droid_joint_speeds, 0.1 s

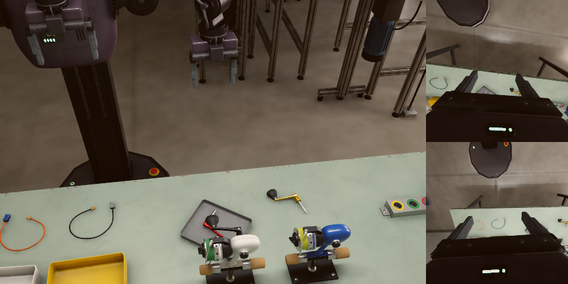R joints 148 4 -102 90 -84 57 173, 373 44 335, 0 0 -100, 0 100 0, 110. L joints 8 133 1 121 -68 39 128, 377 382 222, 7 -1 -100, 1 100 0, 86. Torso joints 683. Camera 1221 213 834, -71 14 -70, 19 98 0

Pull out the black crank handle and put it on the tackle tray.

[0.00, 0.01, 0.01, 0.01, 0.00, 0.00, 0.01, 0.00, -0.68, -0.01, 0.47, -0.34, 0.43, -0.39, 0.28, 0.58, 0.000]
